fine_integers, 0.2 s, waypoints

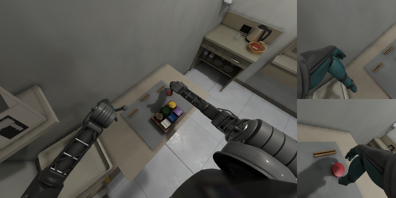R 456 -572 90, 0 0 -100, 64 -77 0, 71, tips 15 4 124, 24 90 125, 6 90 125, -10 40 66. L 517 -51 357, 0 0 -100, -98 18 0, 96, tips 15 12 123, 21 -106 124, 4 -106 125, -13 -107 122. Base. Camera 207 -45 927, 34 -33 -88, -69 -72 0
45600,-57200,9040,29548,10644,-83,7137,1474,367,12428,2367,8990,12518,645,9019,12531,-993,4031,6567,51722,-5063,35688,-20160,24075,21,9600,1509,1202,12308,2108,-10571,12422,398,-10625,12528,-1253,-10685,12156,0,0,0

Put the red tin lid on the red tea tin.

46276,-57823,6135,29681,10307,-41,7230,1481,374,12430,2364,9033,12517,639,9077,12525,-995,4029,6577,51691,-5024,35693,-20331,23942,-5,9600,1509,1202,12308,2108,-10571,12422,398,-10625,12528,-1253,-10685,12156,-59,-1,0
